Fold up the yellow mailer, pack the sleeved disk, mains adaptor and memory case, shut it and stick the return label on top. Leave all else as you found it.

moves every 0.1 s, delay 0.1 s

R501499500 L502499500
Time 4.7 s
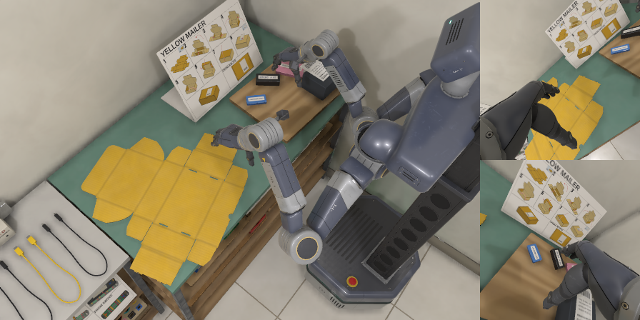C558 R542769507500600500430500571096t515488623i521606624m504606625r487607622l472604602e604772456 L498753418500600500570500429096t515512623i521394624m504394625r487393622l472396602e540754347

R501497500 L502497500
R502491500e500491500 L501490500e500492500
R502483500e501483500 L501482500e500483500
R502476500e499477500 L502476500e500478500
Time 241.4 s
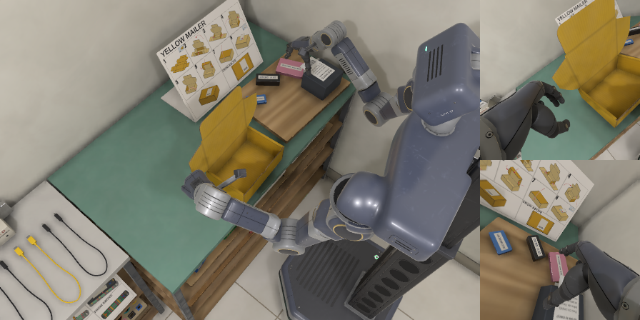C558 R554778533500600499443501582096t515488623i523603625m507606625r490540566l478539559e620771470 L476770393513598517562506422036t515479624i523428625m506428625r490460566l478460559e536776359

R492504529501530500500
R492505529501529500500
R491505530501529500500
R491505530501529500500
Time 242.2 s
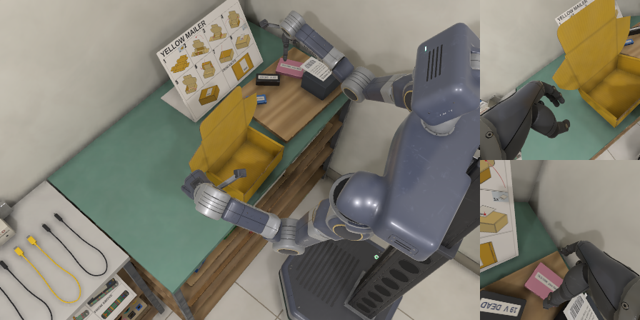C558 R547783559501600500524500597096t515488623i523602625m507606625r490540566l478539559e600755483 L476770393513598517562506422036t515479624i523428625m506428625r490460566l478460559e536776359

R501499499
R501499499500500501500
hold
hold
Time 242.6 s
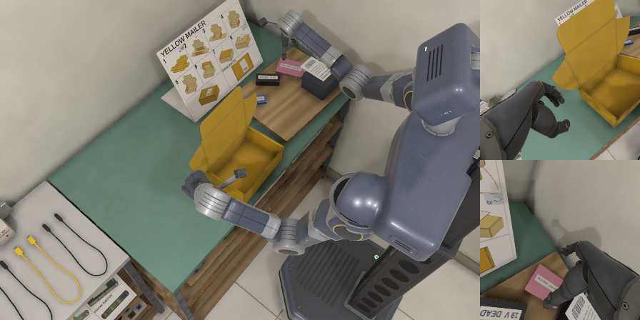C558 R547783559500600500526500597096t515488623i523602625m507606625r490540566l478539559e598753483 L476769393513598517562506422036t515479624i523428625m506428625r490460566l478460559e536776359

hold
hold
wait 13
R507513496500502500500
R512527493500503500500
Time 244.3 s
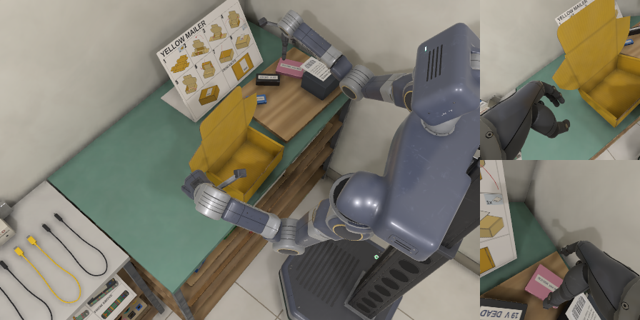C558 R547783559500600500526500597096t515488623i523602625m507606625r490540566l478539559e598753483 L476770393513598517562506422036t515479624i523428625m506428625r490460566l478460559e536776359

R514533493500503500500
R513530494500503500500
R509527495500502500500
R505523496
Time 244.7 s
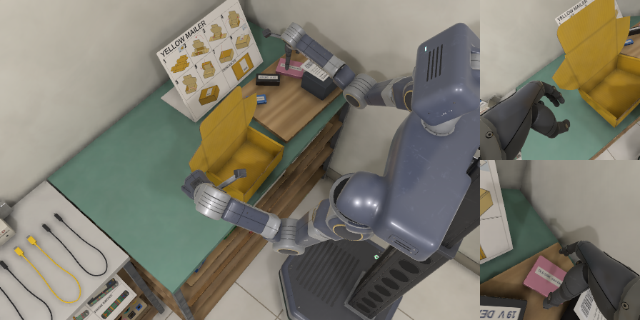C558 R552796556500600500530500595096t515488623i523602625m507606625r490540566l478539559e602760479 L476770393513598517562506422036t515479624i523428625m506428625r490460566l478460559e536776359

R502521498e503502499
R501519499500501500500
R501511499
hold
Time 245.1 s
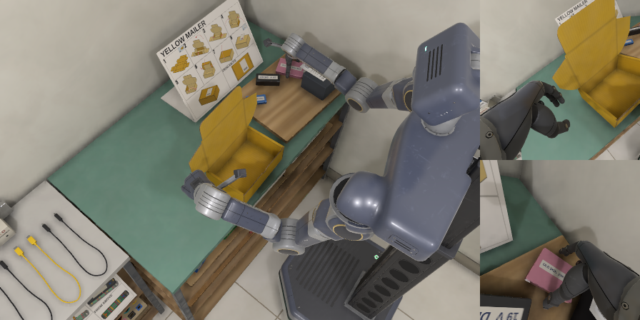C558 R553806556500600500532500595096t515488623i523602625m507606625r490540566l478539559e604762477 L476769393513598517562506422036t515479624i523428625m506428625r490460566l478460559e536776359

R501499499
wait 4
Rt500512501i500494500m500493500
Rt500516501i500490500m500488500
Rt500514501i500490500m500488500
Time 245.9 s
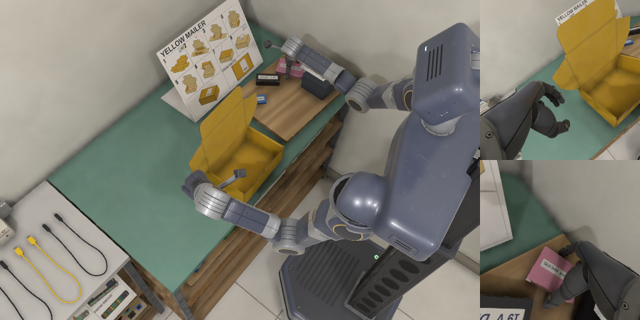C558 R553807556500600500532500595096t515491624i523602626m507605625r490540566l478539559e604762477 L476770393513598517562506422036t515479624i523428625m506428625r490460566l478460559e536776359

Rt500502500i500492499m500489500
Rt500510501i500498501m500498500r500500499
Rt501529499i499490502m500493500r500500497l501500498
Rt503546494i499483501m499486499
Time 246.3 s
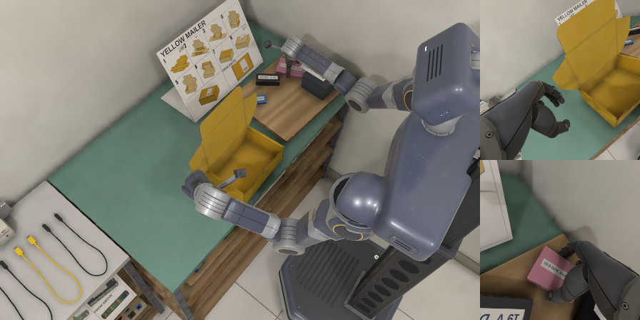C558 R553807556500600500532500595077t515500624i523592625m507593625r490540566l478539559e604762477 L476770393513598517562506422036t515479624i523428625m506428625r490460566l478460559e536776359

Rt503544492i499477500m499481498r500500497l501501497
Rt504545490i499473499m499477497r500500497
Rr500500497l500500498
Rr500500497l500500498
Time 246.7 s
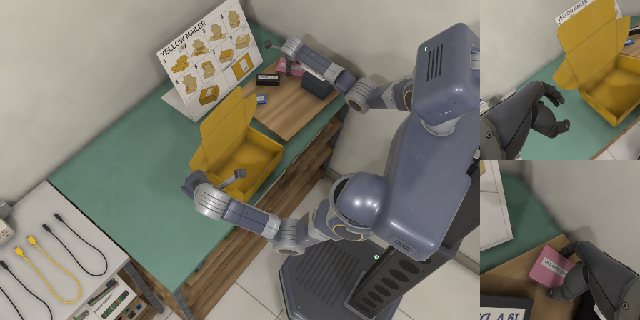C558 R553807556500600500532500595074t515506625i523594626m506594625r490540562l479540556e604762477 L476770393513598517562506422036t515479624i523428625m506428625r490460566l478460559e536776359

Rt503543491i498475499m500479497r500500497l500500498
Rt503539493i499478499m500481498l500501498
R499492501t502533496i499483500m500485499r500501497l500501498
R495476504t502529497i499485500m499487499l500501498
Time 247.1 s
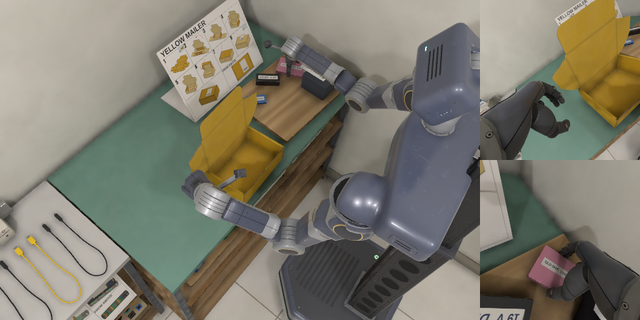C558 R553807556500600499532501595074t515505625i524593626m507594625r490540559l479541553e604762477 L476770393513598517562506422036t515479624i523428625m506428625r490460566l478460559e536776359

R492463505501499500500t502525498i499487501m499489500l500501498
R492460503501498500500t501523499i499486501m500490500r500501499
R493464498500496500500
R493470491500491500500t501525498i499485501m500488499r499501499
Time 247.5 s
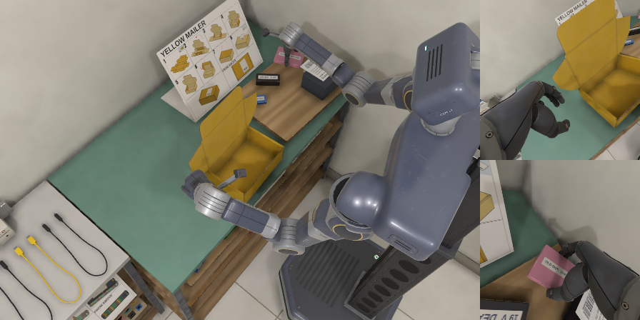C558 R550792558500600500530500595075t515504625i523594626m506594626r490542557l478542551e601758480 L476770393513598517562506422036t515479624i523428625m506428625r490460566l478460559e536776359

R494477483500486500500t502535495i499481500m499484498r499501499
R496484474500481500500t503542493i499477500m499481498
R496490465500476500500t503541493
R497495458500472500500t502540493i499478500m500482498r500501500
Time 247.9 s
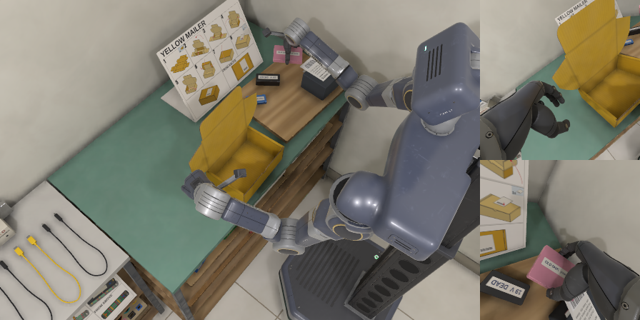C558 R547784549500600500506500600074t515505625i523593626m506594625r490542556l478542551e604760479 L476770393513598517562506422036t515479624i523428625m506428625r490460566l478460559e536776359

R497497454499470500500t502538494e522520482
R497498452499469500500e521518483
R496499452500468500500t502535495i499480500m500484499e518516482
R496499452500468500500
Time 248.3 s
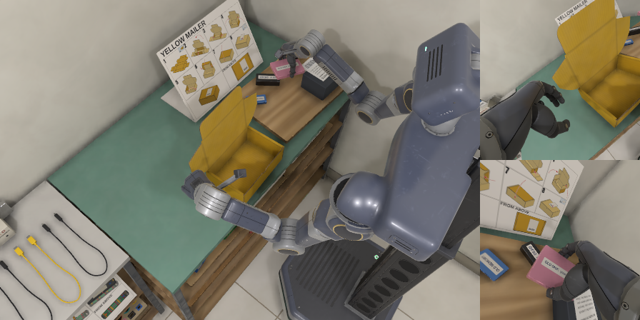C558 R545783529500600500461500592074t515505625i524593626m507594625r490543556l478542551e613770471 L476770393513598517562506422036t515479624i523428625m506428625r490460566l478460559e536776359

R497499452499468500500t502534495i498481500
R497499452499469500500
R497499452499469500500
R496499452499468500500
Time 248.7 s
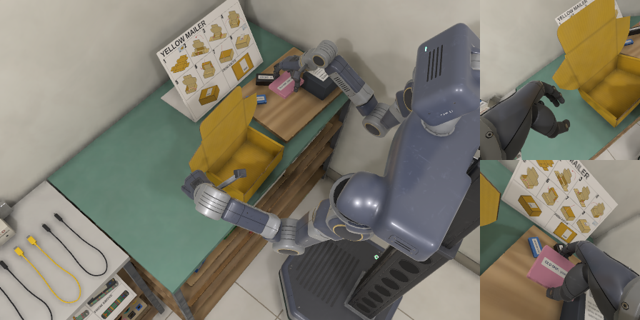C558 R543782508500600501423499564074t515505625i523593626m507594625r490543556l478542551e619775462 L476770393513598517562506422036t515479624i523428625m506428625r490460566l478460559e536776359

R497499453499468500500t502531496i499482500m499486499
R497500452500468500500t502529497i499483501m499487499
R496500452500469500500t502528497i499484500
R493499453499470500500t501527497m500488499
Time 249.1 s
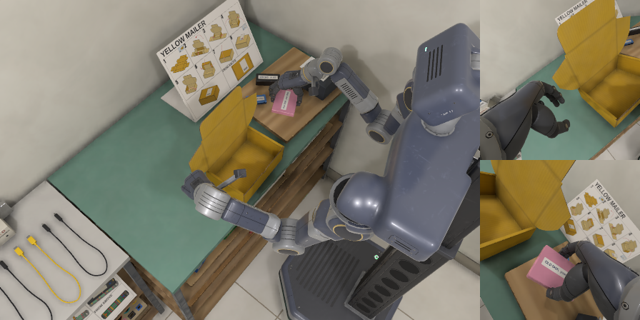C558 R542782487500600501402499520074t515505625i523594626m506594625r490543556l478542551e622778457 L476770393513598517562506422036t515479624i523428625m506428625r490460566l478460559e536776359

R489500454499471499500t501527498i499484501
R484501455499472499500t501526498i499485501m500489499e492495511
R479502456499474500500t501525499i499486501e488493514
R474502458499476500500t501526498e482491516
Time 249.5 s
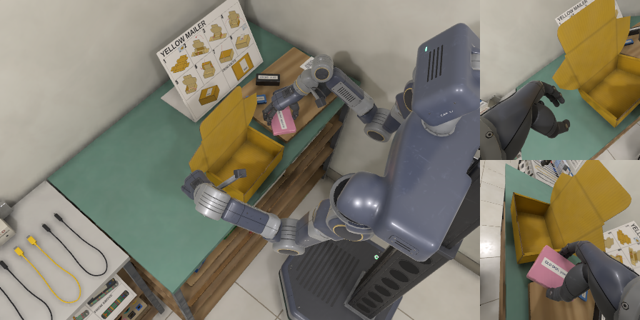C558 R536782467500600500403500477075t515504625i523593626m506594625r490543556l478542551e620777458 L476769393513598517562506422036t515479624i523428625m506428625r490460566l478460559e536776359

R470502458500478500500t501529497i499484500m500488499e476489516
R467503459500479501500t502534495i499481500m500485499
R466503460499479501500t501535495
R465503460499479500500t501534496
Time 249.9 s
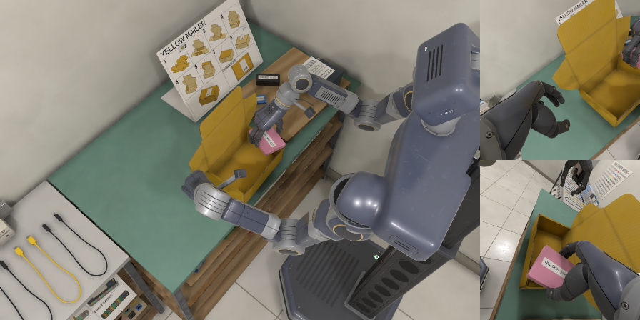C558 R522784449500600500416500445074t515504625i523593626m506594625r490543556l478542551e610772465 L476770393513598517562506422036t515479624i523428625m506428625r490460566l478460559e536776359

R465503459500479500500t501532496i499482500m500486499
R465502459500480501500t502530497i499483500m500487499
R472501467499484501500
R486500484499492501500t502529497i499484500m500488499
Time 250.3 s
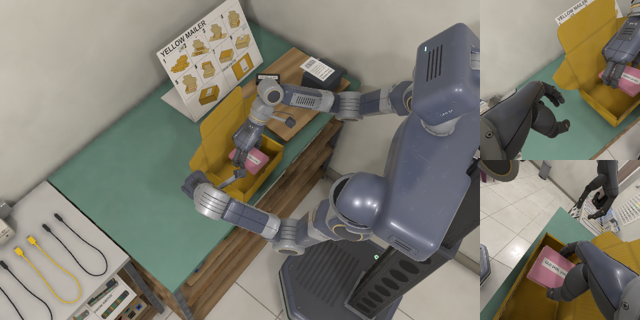C558 R506786431501600500437501422074t515504625i523593626m507594625r490543556l478542551e592764467 L476770393513598517562506422036t515479624i523428625m506428625r490460566l478460559e536776359

hold
Ri499484501
Rt502528498
Ri499485501
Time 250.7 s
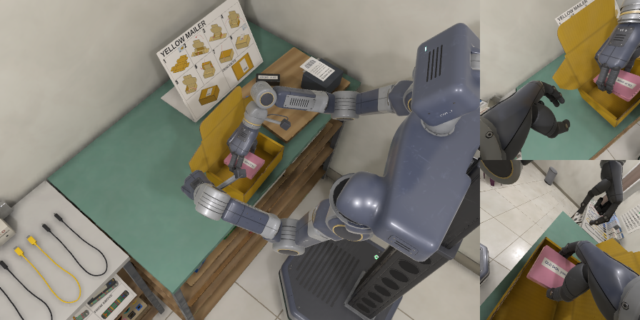C558 R504786429500600500441500419075t515504625i523593626m507594625r490543556l478542551e588761466 L476770393513598517562506422036t515479624i523428625m506428625r490460566l478460559e536776359

Rt502528497i499484500
R501500500t502531496i499483500m500487499
R501500501t502532496i499482500m500486499
hold
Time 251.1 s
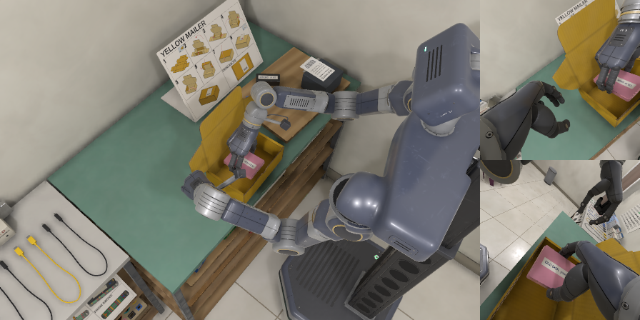C558 R504786429500600500440500420074t515504625i523593626m507594625r490543556l478542551e588761466 L476770393513598517562506422036t515479624i523428625m506428625r490460566l478460559e536776359

Rt502529497i499484500m499487499
Rt502527498i499485501m499488500
R501501500t502526498m500489500
R499513501t502525499i499486501
R498527503t502526498i499485501
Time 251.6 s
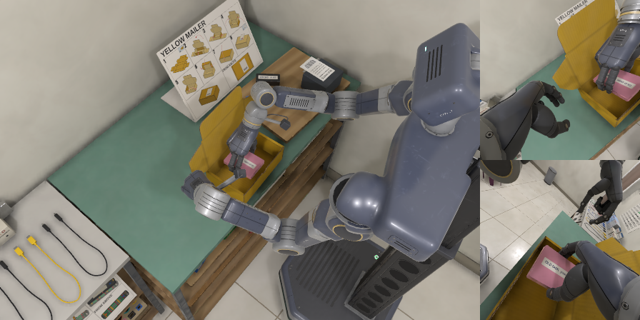C558 R504786430500600500440500420075t515504625i523594626m506594626r490543556l478542551e588762466 L476770393513598517562506422036t515479624i523428625m506428625r490460566l478460559e536776359

R497533503t502530497i499483500m499487499
R497533503t502534495i499481500m499485498
R498529502t502535495i499480500m500484498
R500524501
